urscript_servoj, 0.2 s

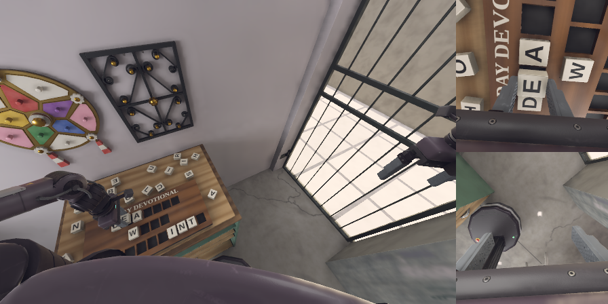R joints -5 132 3 110 -69 38 120, 402 -417 380, 0 0 -100, 0 -100 0, 110. L joints 78 102 -115 114 -55 -11 -138, 253 465 69, 0 0 -100, -82 -58 0, 39. Torso joints 795. Base. Camera 129 13 722, 64 10 -76, 16 -99 0
servoj([-0.0845, 2.3088, 0.0478, 1.9248, -1.2106, 0.6585, 2.1001]) # right
rq_move(0) # right
servoj([1.3685, 1.7840, -2.0140, 1.9823, -0.9546, -0.1997, -2.4008]) # left
rq_move(165) # left
set_torso([0.795])
set_base([0.000, 0.000, 0.0000])

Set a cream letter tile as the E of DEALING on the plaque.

servoj([-0.0837, 2.3084, 0.0473, 1.9252, -1.2108, 0.6584, 2.0999]) # right
servoj([1.3517, 1.7680, -2.0365, 1.9705, -0.9063, -0.2073, -2.4053]) # left
rq_move(188) # left
set_base([0.000, 0.000, -0.0001])
